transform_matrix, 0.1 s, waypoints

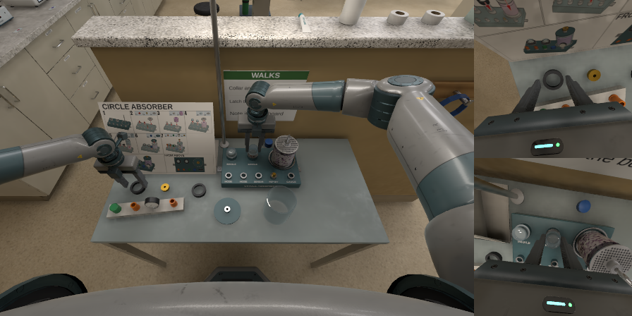R 630 -65 98, 0 0 -100, -1 -100 0, 38. L 497 406 36, 0 0 -100, 0 -100 0, 66. Base. Head 0 55. Camera 128 2 749, 57 0 -82, 0 -100 0
right matrix: 1.000 -0.006 -0.001 0.630 -0.006 -1.000 0.001 -0.065 -0.001 -0.001 -1.000 0.098; gripper: 0.038
left matrix: 1.000 0.003 -0.002 0.497 0.003 -1.000 0.004 0.406 -0.002 -0.004 -1.000 0.036; gripper: 0.066
base: 0.000 0.000 0.000
head: 0.002 0.959

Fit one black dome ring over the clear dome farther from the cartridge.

right matrix: 1.000 -0.013 -0.001 0.630 -0.013 -1.000 0.004 -0.064 -0.001 -0.004 -1.000 0.086; gripper: 0.036
left matrix: 1.000 0.002 0.001 0.496 0.002 -1.000 0.004 0.405 0.001 -0.004 -1.000 0.019; gripper: 0.065
base: -0.001 -0.001 0.000
head: 0.015 0.954
